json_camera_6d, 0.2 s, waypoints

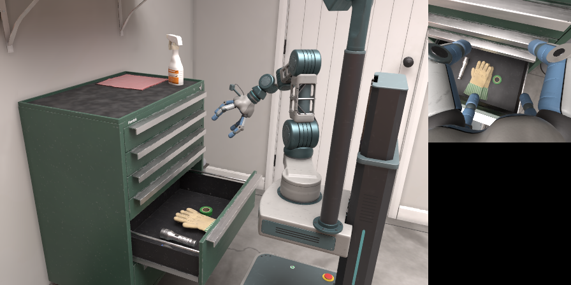R 47 -89 1703, -72 62 31, 57 27 78, 126, tips 0 -73 157, 73 0 158, 0 72 157, -73 0 157. Camera 1006, 2 -93 -37
{"arm": {"position": [0.047, -0.089, 1.703], "rotation": [-0.397, -0.736, 0.548, 0.571, 0.269, 0.776], "gripper": 0.126, "thumb": [0.000, -0.073, 0.157], "index": [0.073, 0.000, 0.158], "middle": [0.000, 0.072, 0.157], "ring": [-0.073, 0.000, 0.157]}}

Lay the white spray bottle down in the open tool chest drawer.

{"arm": {"position": [0.065, -0.241, 1.681], "rotation": [-0.351, -0.756, 0.553, 0.571, 0.296, 0.766], "gripper": 0.127, "thumb": [0.000, -0.073, 0.157], "index": [0.073, 0.000, 0.158], "middle": [0.000, 0.073, 0.157], "ring": [-0.074, 0.000, 0.157]}}
